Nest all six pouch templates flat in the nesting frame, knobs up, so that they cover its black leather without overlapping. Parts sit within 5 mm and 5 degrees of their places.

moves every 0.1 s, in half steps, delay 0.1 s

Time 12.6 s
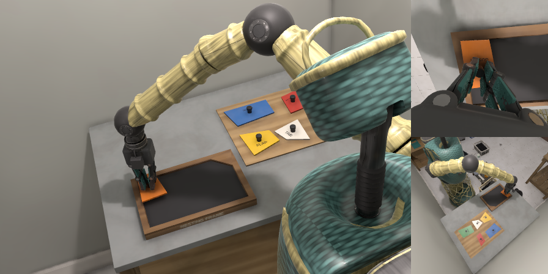C539 R416761524500600500599500490015e514636505

hold
hold
hold
R500500500
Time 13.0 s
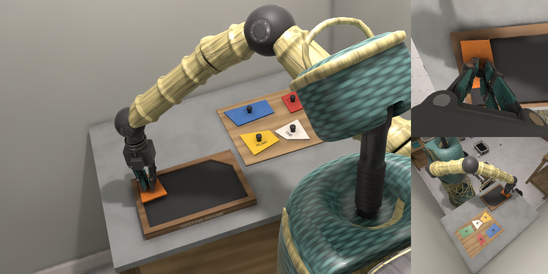C539 R416762524500600500599500490015e514637506

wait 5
R502500499
hold
hold
hold
R501502497500494500500
R502506495500492500500
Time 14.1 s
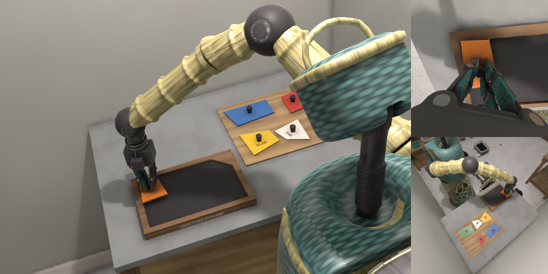C539 R416762524500600500600500490015e514637506

R502510495500494500500
R501510497
R500512500
R500512500
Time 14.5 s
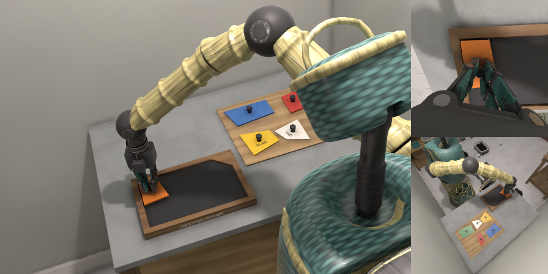C539 R416764523500600500600500494015e514638506

R500508500
R500504500
R498502501
R496502501
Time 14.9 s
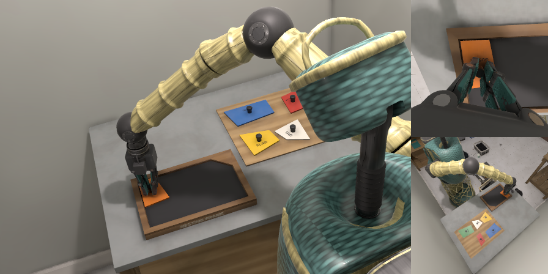C539 R416766524500600500600500494015e513639506

R496502501
R498502501500500500500
hold
hold
R500502500500500500518
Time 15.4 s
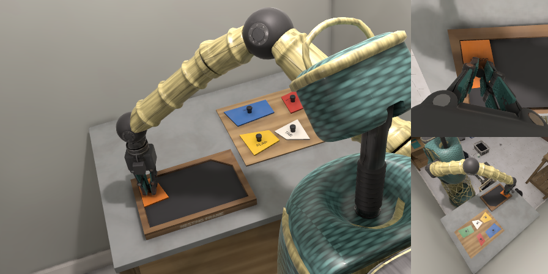C539 R416766524500600500600500494015e513640507

hold
hold
hold
R500494500500500500507
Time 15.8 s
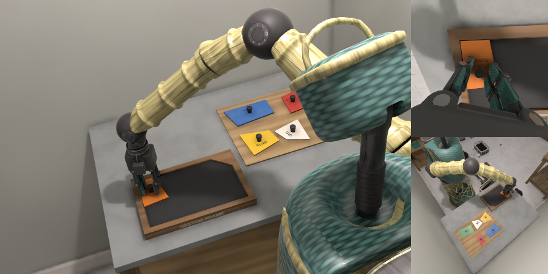C539 R416766524500600499600500494033e513640507

R500486500
R505476502
R513468506500498500500
R527468515500494500500e534480515
